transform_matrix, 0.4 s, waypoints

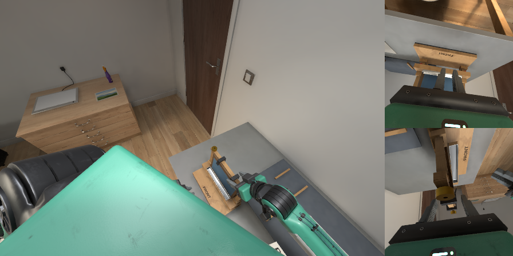R 410 -1 250, 34 60 -73, -87 49 -1, 61. L 279 155 145, 57 -33 -76, 50 87 -1, 18. Base. Head 32 50. Camera 118 41 864, 54 34 -77, 53 -85 0
right matrix: -0.351 -0.872 0.341 0.410 -0.637 0.489 0.596 -0.001 -0.686 -0.008 -0.727 0.250; gripper: 0.061
left matrix: -0.657 0.498 0.566 0.279 0.372 0.867 -0.331 0.155 -0.656 -0.006 -0.755 0.145; gripper: 0.018
base: 0.000 0.000 0.000
head: 0.561 0.872

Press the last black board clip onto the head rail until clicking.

right matrix: -0.355 -0.872 0.336 0.408 -0.641 0.489 0.592 -0.003 -0.681 -0.005 -0.733 0.253; gripper: 0.062
left matrix: -0.657 0.497 0.566 0.279 0.371 0.867 -0.331 0.155 -0.656 -0.007 -0.755 0.145
